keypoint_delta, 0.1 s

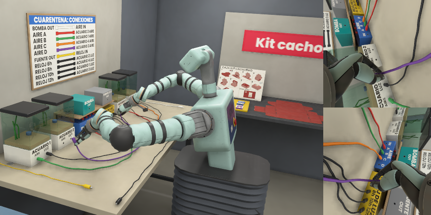R -207 602 1704, -32 73 61, -82 10 -56, 0, tips 13 32 104, 14 48 105, 6 38 53. L -358 603 1271, -62 73 -28, 32 -10 -94, 0, tips 13 -31 104, 13 -46 106, 6 -38 53. Base. Camera 1501, 2 30 95, 100 -7 0

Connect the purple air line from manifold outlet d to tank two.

R498502490479501489483501484t501512496i502486495m500500500 L503502508491500520497501521t501488496i502512495m500500500 B500500500
